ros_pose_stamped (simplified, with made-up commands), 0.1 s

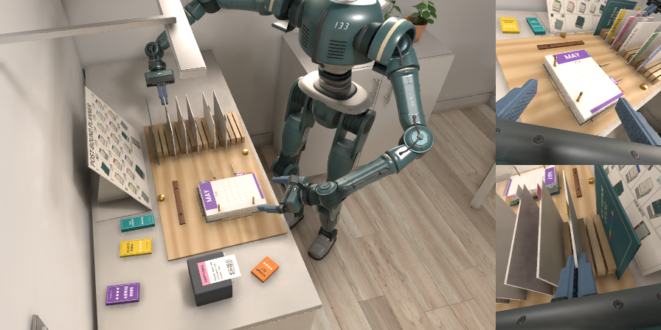R 459 -469 144, 42 67 -62, 85 -53 0, 3. L 548 146 149, 24 -85 -46, -95 -30 7, 110. Base. Camera 1266 677 1199, -53 -46 -72, -67 74 2
right_pose: {position: {x: 0.4591, y: -0.4686, z: 0.1444}, orientation: {x: -0.786, y: -0.436, z: -0.383, w: 0.213}}
right_gripper: {position: 0.0027}
left_pose: {position: {x: 0.5477, y: 0.1460, z: 0.1489}, orientation: {x: 0.702, y: -0.489, z: 0.400, w: 0.329}}
left_gripper: {position: 0.1100}
base: {forward: 0.0000, left: 0.0000, turn_left: 0.000}

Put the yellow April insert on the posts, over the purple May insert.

right_pose: {position: {x: 0.4630, y: -0.4629, z: 0.1779}, orientation: {x: -0.774, y: -0.431, z: -0.406, w: 0.223}}
right_gripper: {position: 0.0004}
left_pose: {position: {x: 0.5478, y: 0.1460, z: 0.1487}, orientation: {x: 0.702, y: -0.489, z: 0.400, w: 0.329}}
base: {forward: 0.0001, left: -0.0001, turn_left: 0.000}
